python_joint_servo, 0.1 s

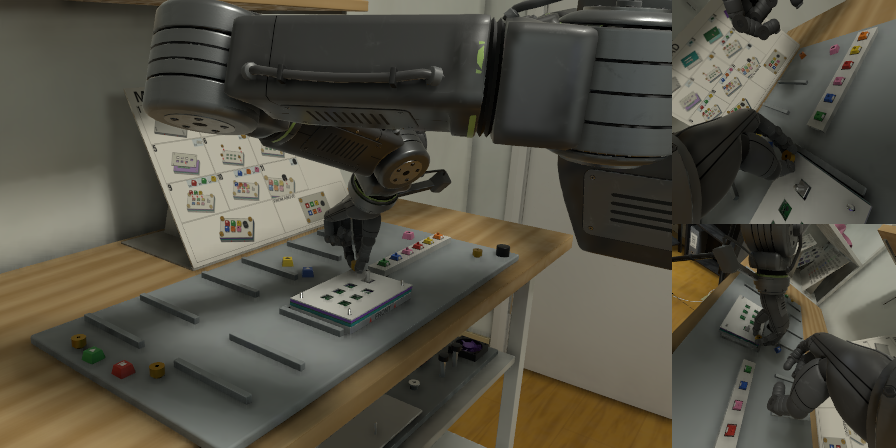R joints 112 57 -118 120 105 -39 -15, 441 -128 139, 0 0 -100, 34 94 0, 11, tips 15 23 90, 14 56 91, 6 36 62, -8 34 55, -18 33 50. L joints 92 26 -113 123 39 -65 89, 430 -5 49, 0 0 -100, -90 43 0, 7, tips 8 -28 105, 21 -43 105, 9 -51 106, -8 -35 53, -18 -34 48. Torso joints 669. Base. Camera -41 673 361, 58 -76 -30, -79 -61 3
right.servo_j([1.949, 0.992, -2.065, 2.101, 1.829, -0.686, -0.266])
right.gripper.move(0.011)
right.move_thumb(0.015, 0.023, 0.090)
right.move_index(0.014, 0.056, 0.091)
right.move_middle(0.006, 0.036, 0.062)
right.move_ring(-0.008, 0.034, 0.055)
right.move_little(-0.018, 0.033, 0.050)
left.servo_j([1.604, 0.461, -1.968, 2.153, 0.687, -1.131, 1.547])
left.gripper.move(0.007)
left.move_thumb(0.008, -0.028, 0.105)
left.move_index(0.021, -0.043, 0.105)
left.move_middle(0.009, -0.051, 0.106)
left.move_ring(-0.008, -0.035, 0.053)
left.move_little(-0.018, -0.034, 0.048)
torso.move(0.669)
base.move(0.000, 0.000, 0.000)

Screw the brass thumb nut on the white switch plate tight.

right.move_index(0.014, 0.057, 0.091)
left.servo_j([1.604, 0.462, -1.969, 2.152, 0.687, -1.130, 1.546])
left.gripper.move(0.006)
left.move_thumb(0.008, -0.026, 0.104)
left.move_index(0.025, -0.045, 0.105)
left.move_middle(0.008, -0.054, 0.105)
left.move_little(-0.018, -0.034, 0.049)
